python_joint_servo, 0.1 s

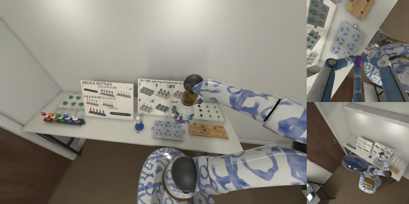R joints -69 -44 -58 131 -37 79 -134, 305 -86 1014, 0 -1 -100, -95 31 0, 17, tips 0 -15 146, 14 9 146, -16 8 147. Torso joints 483. Base. Camera 18 135 1507, 67 -14 -73, -20 -98 0
arm.servo_j([-1.196, -0.760, -1.013, 2.283, -0.645, 1.377, -2.346])
arm.gripper.move(0.017)
arm.move_thumb(0.000, -0.015, 0.146)
arm.move_index(0.014, 0.009, 0.146)
arm.move_middle(-0.016, 0.008, 0.147)
torso.move(0.483)
base.move(0.000, 0.000, 0.000)

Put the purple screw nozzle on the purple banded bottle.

arm.servo_j([-1.195, -0.762, -1.014, 2.282, -0.645, 1.377, -2.347])
arm.gripper.move(0.002)
arm.move_thumb(0.000, -0.010, 0.144)
arm.move_index(0.006, 0.004, 0.142)
arm.move_middle(-0.007, 0.004, 0.143)
